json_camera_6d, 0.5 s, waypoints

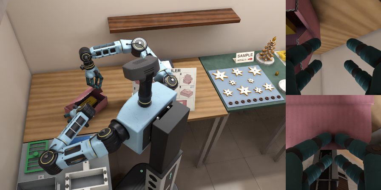R -283 -58 1556, 17 76 62, 59 -59 56, 4, tips 19 -10 131, 19 10 131, -19 9 131, -19 -9 131. L -418 119 1499, -59 16 79, -66 47 -59, 34, tips 18 26 131, 19 -25 131, -19 -25 131, -19 25 131. Base. Camera 1351, 3 -68 -73
{"right": {"position": [-0.283, -0.058, 1.556], "rotation": [-0.792, -0.268, 0.548, 0.586, -0.587, 0.559], "gripper": 0.004, "thumb": [0.019, -0.010, 0.131], "index": [0.019, 0.010, 0.131], "middle": [-0.019, 0.009, 0.131], "ring": [-0.019, -0.009, 0.131]}, "left": {"position": [-0.418, 0.119, 1.499], "rotation": [0.470, 0.865, 0.173, -0.658, 0.474, -0.585], "gripper": 0.034, "thumb": [0.018, 0.026, 0.131], "index": [0.019, -0.025, 0.131], "middle": [-0.019, -0.025, 0.131], "ring": [-0.019, 0.025, 0.131]}, "base": [0.000, 0.000, 0.000]}

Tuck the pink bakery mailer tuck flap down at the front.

{"right": {"position": [-0.261, -0.023, 1.569], "rotation": [-0.795, -0.283, 0.536, 0.586, -0.586, 0.560], "gripper": 0.003, "thumb": [0.018, -0.009, 0.131], "index": [0.019, 0.010, 0.131], "middle": [-0.019, 0.009, 0.131], "ring": [-0.019, -0.009, 0.131]}, "left": {"position": [-0.511, 0.093, 1.498], "rotation": [-0.088, 0.863, -0.497, -0.956, -0.214, -0.203], "gripper": 0.035, "thumb": [0.018, 0.026, 0.131], "index": [0.019, -0.025, 0.131], "middle": [-0.019, -0.026, 0.131], "ring": [-0.019, 0.025, 0.131]}, "base": [0.000, 0.000, 0.000]}
